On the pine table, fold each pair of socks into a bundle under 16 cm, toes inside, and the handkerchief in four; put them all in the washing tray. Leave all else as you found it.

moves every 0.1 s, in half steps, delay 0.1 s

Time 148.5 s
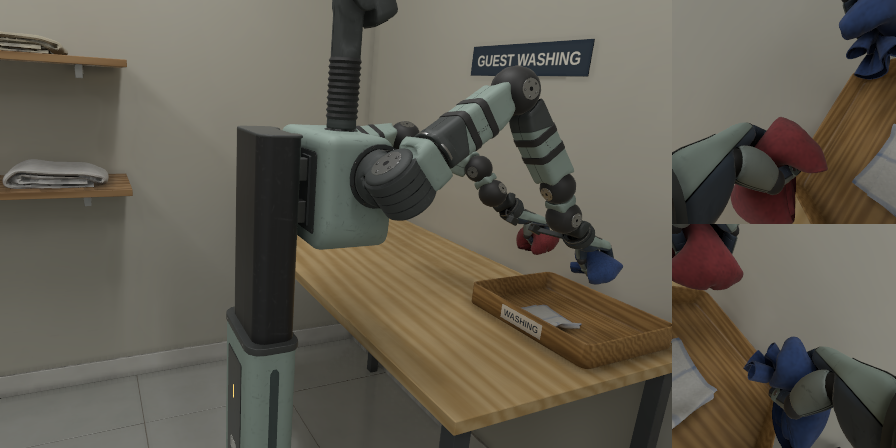C514 R651590528525596512586472542005t514534602i519552605m503552605r489551602e580493499 L639590575530595506406531484005t515467602i519447606m502451605r489454603e546527605

B503490500
B503491500
B502492500
B502494500
B502495500
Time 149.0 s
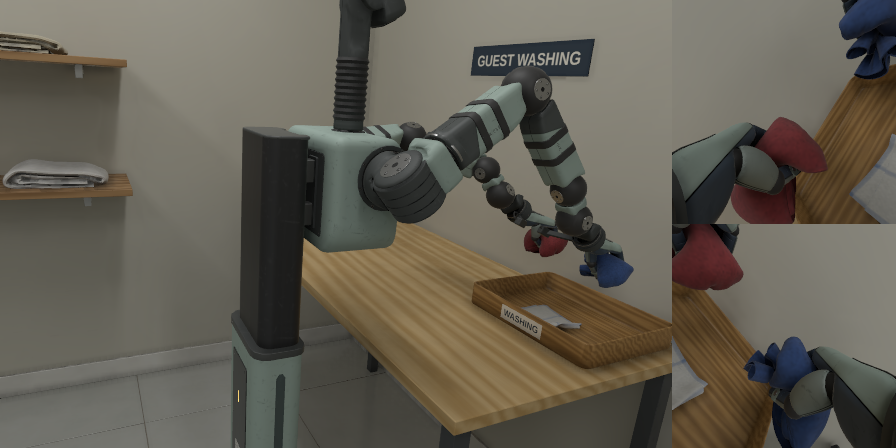C514 R655590524525596512586472542005t514534602i519552605m503552605r489551602e583493494 L642590571530595506406531484005t515467602i519447606m502451605r489454603e549527601

B501496500
B501496500
hold
hold
hold
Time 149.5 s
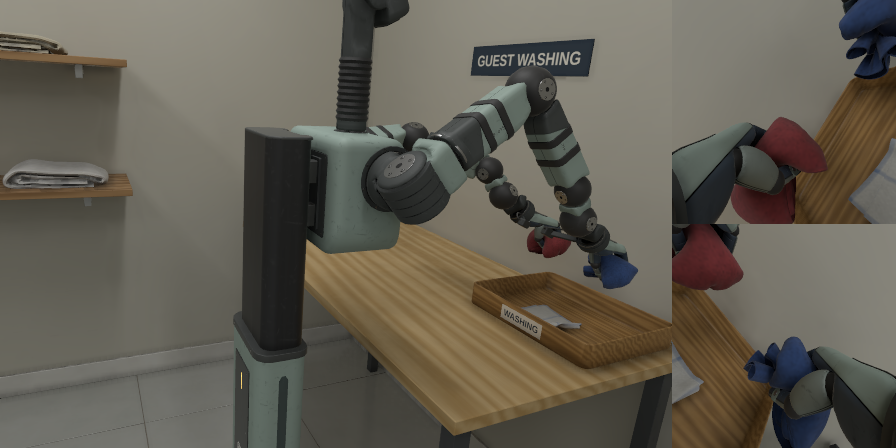C514 R656590523525596512586472542005t514534602i519552605m503552605r489551602e585493493 L644590569530595506406531484005t515467602i519447606m502451605r489454603e551527600

hold
R511512509 L511512509
R528530517 L528528517
R544548524 L545546522
R553560528 L551560528
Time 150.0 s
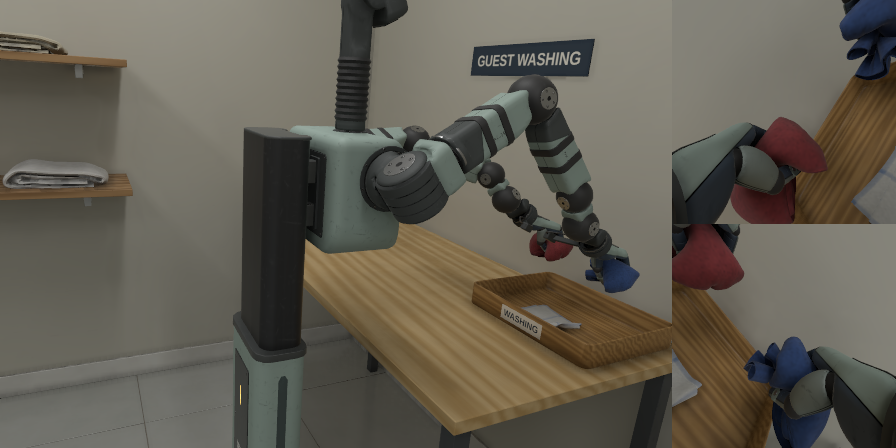C514 R660594526525596512586472542005t514534602i519552605m503552605r489551602e587496494 L648594572530595506406531484005t515467602i519447606m502451605r489454603e552529598

R548566526 L546564525
R535566520 L535564520499500497500
R521562512 L520562514
R512560508 L509562509
R505560504499498497500 L505562504
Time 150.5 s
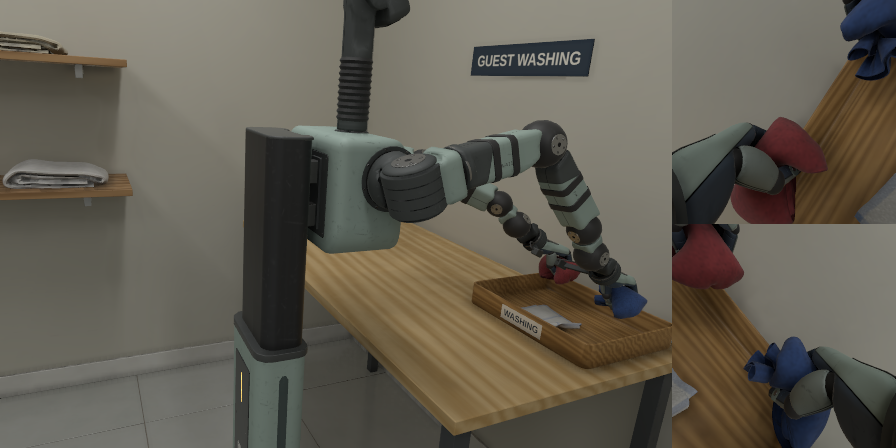C514 R670612531524596512587473542005t514534602i519552605m503552605r489551602e596516497 L658612578530595505406531484005t515467602i519447606m502451605r489454603e556543588

R499560502 L499562502
R497552501 L496554500
R497540501 L496540500
R496520498 L494520499
R496504498
